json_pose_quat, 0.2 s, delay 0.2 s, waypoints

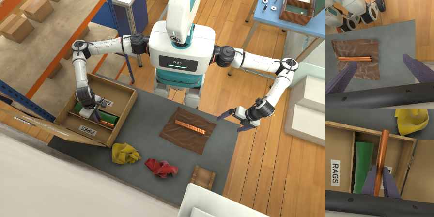R 463 -408 939, 13 -3 -99, 98 -16 13, 18. L 347 340 945, 2 -34 -94, 20 92 -33, 128. Base. Camera 771 64 1983, -39 -10 -91, -20 98 -2
{"right": {"position": [0.463, -0.408, 0.939], "rotation": [0.054, 0.761, 0.646, 0.039], "gripper": 0.018}, "left": {"position": [0.347, 0.340, 0.945], "rotation": [0.029, 0.097, 0.980, -0.170], "gripper": 0.128}, "base": [0.000, 0.000, 0.000]}

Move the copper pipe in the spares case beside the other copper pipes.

{"right": {"position": [0.460, -0.334, 0.937], "rotation": [0.057, 0.753, 0.654, 0.047], "gripper": 0.015}, "left": {"rotation": [0.030, 0.095, 0.981, -0.169]}, "base": [0.000, 0.000, 0.001]}
